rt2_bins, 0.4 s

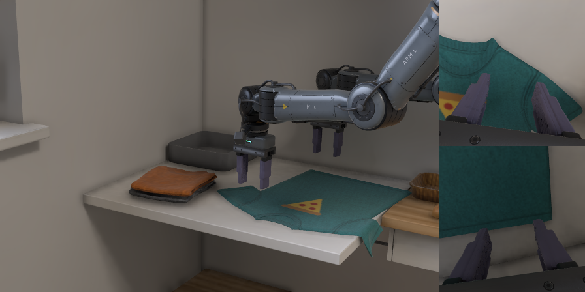R 554 -278 83, 0 0 -100, 100 -6 0, 56. L 578 103 83, 0 0 -100, 100 -6 0, 56. Base. Camera -248 1497 603, 54 -80 -26, -83 -56 1

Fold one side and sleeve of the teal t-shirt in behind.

0 128 128 125 128 128 128 103 128 128 125 128 128 128 103 128 128 128
